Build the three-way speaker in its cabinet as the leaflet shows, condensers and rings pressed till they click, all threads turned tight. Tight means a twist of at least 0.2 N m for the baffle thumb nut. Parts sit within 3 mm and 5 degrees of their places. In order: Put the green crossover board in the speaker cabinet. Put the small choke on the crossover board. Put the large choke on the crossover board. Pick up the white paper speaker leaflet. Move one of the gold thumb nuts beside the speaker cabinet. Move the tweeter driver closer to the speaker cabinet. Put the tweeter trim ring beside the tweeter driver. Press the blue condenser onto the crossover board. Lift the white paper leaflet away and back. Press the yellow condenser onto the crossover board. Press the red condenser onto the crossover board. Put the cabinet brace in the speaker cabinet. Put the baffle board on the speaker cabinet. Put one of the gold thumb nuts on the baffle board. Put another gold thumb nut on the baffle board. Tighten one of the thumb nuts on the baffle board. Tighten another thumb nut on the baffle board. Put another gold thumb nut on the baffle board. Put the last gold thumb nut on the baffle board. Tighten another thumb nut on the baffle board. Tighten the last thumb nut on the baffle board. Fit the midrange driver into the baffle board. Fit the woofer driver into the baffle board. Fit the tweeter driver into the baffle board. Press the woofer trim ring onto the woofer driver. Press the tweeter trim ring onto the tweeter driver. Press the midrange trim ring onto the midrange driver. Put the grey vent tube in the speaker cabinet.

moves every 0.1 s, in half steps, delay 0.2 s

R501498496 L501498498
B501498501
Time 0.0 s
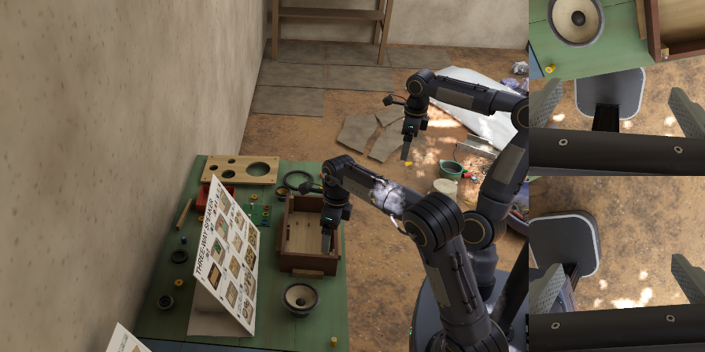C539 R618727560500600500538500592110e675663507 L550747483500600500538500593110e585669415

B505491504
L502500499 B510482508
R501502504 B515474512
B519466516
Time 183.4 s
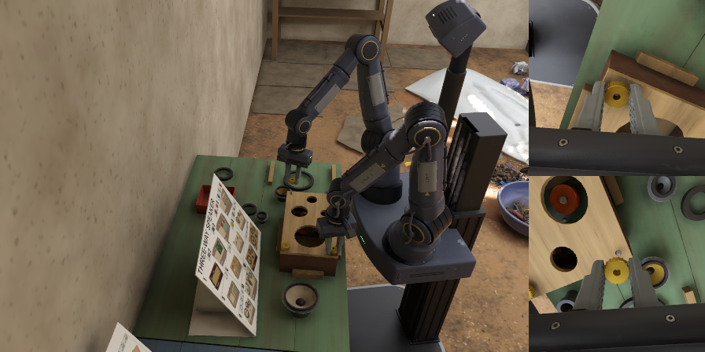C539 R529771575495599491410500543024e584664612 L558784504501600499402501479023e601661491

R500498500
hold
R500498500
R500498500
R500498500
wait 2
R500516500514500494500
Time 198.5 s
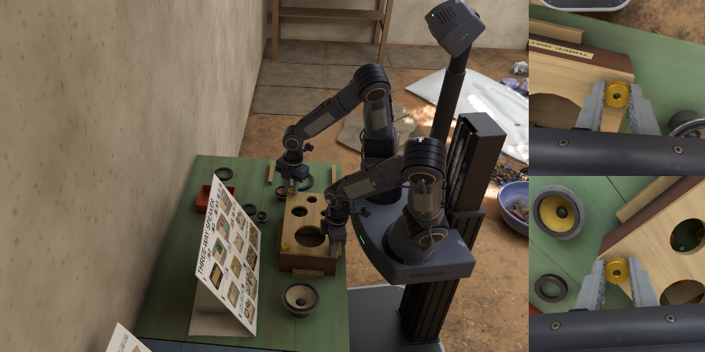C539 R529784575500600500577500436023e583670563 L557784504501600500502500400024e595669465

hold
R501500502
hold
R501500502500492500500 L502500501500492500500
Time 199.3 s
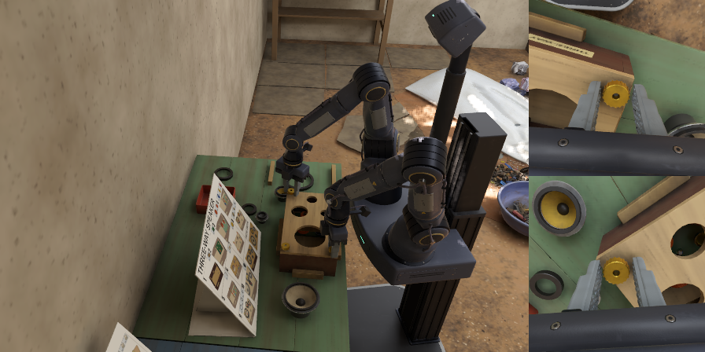C539 R529784575500600500590500455031e582668568 L557784504501600500525500403032e595668467

R502498501500396500500 L502498501500394500500
R502498501501398498500 L502498501500396500500
R502498501500396500500 L502500501500394500500
R502498501500394500500 L502500501498394499500
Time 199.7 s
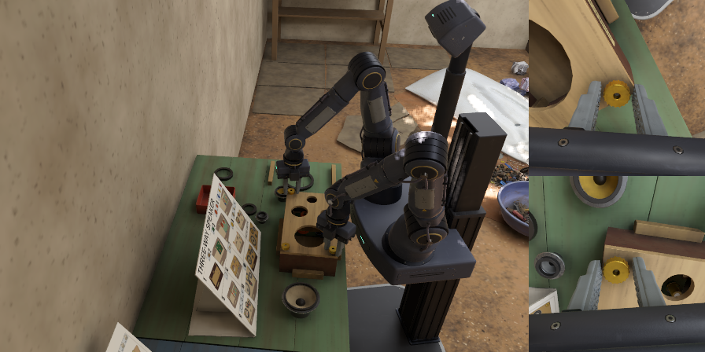C539 R529784575500600500595500530031e580666579 L557784504500600500586500449032e596667469

R502500501500396500500 L502498501498394499500
R502500501500396500500 L502498501500394500500
R502498501500396500500 L502500501500394500500
R502498501500396500500 L502500501500394500500
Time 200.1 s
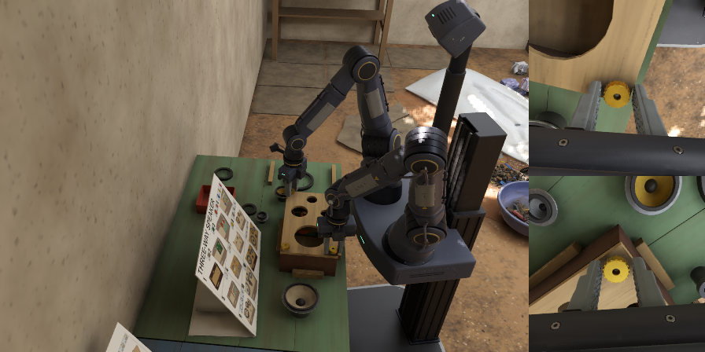C539 R529784575500600500546500589031e578665589 L557784504500600500597500525032e597666473

R502498501500398500500 L501498502500396500500e502492521
R502498501500398500500 L502498501500396500500
R502500501500394500500 L502498501500392500500
R502500501500396500500 L502500501500396500500
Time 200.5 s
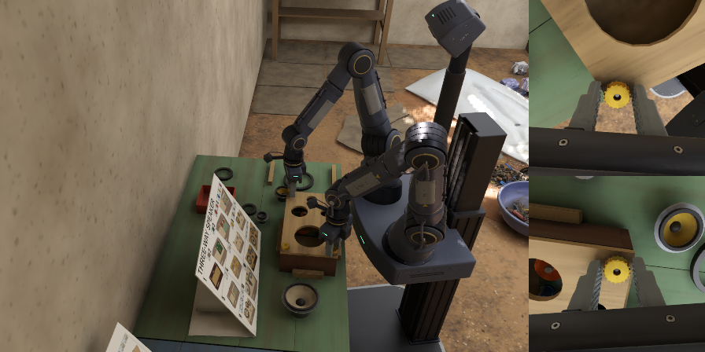C539 R529784575500600500469500595031e576665597 L557784504500600500549500587032e598664477

R502498501500398500500 L502500501498396499500
R502498501500398500500 L502500501498396499500
R502500501502396501500 L502498501500394500500
R502500501502396501500e494506515 L502498501500394500500
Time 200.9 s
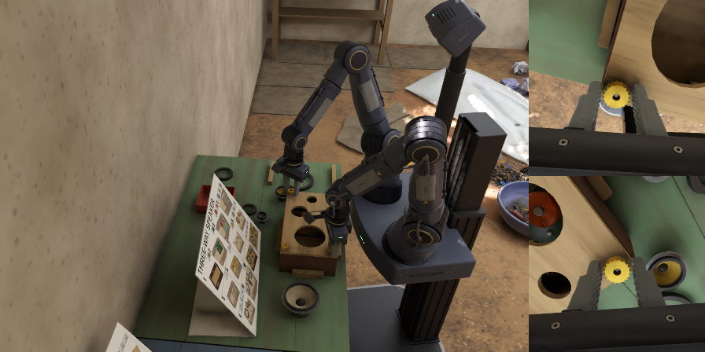C539 R529784575500600500411500547031e574667603 L557784504501600500473500596032e598663481

R502498499500396500500 L502498499500394500500
R502498501500396500500 L502500499499394502500
R502498501500398500500 L502500501499396502500
R502498501500398500500 L502498501500396500500
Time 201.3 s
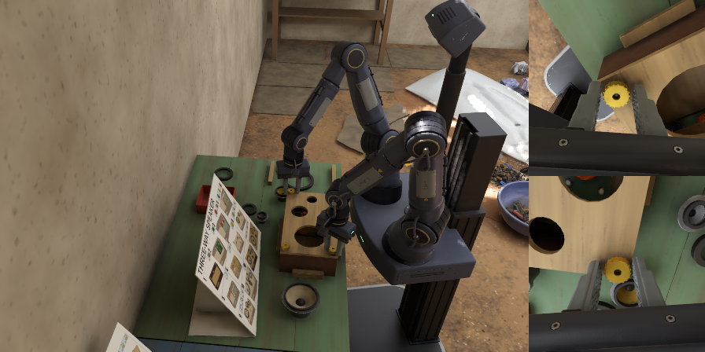C539 R529784575500600500405500470031e572668608 L557784504501600500412500548032e600662485

R500498500500398500500 L502498501500396500500
R502500501500396500500 L502500501500396500500
R502500501500394500500 L502500501500394500500
R502498501500404500500 L502498501498404499500
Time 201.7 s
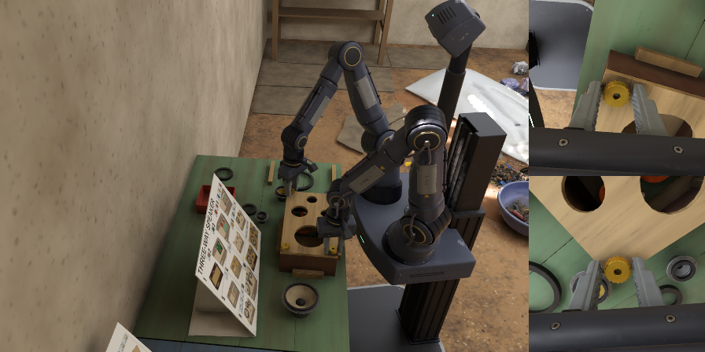C539 R529784575500600500453500411031e570670613 L558784504500600500404500471032e601661491

R502498499500442500500 L502498501498440499500
R502500499500480500500
hold
hold
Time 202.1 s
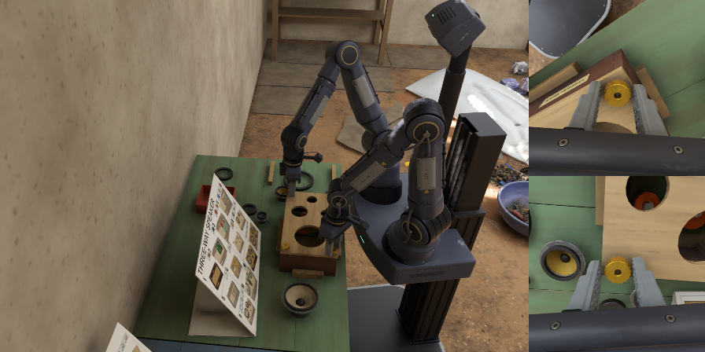C539 R529784575500600500507500400031e569671615 L558784504501600500435500424032e601661496

R502498501500502500469 L502500499500500500468
hold
hold
L500498500
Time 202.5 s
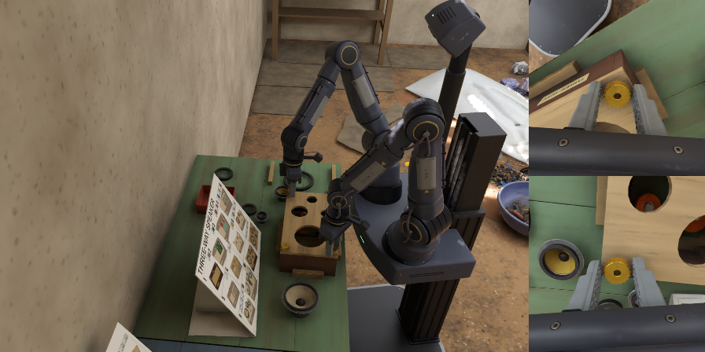C539 R529784575500600500508500400031e569671615 L558784504501600500435500424032e601661496

hold
hold
R502498501500506500500 L502498501501508502500
R502498501500542500500 L502498501501544502500
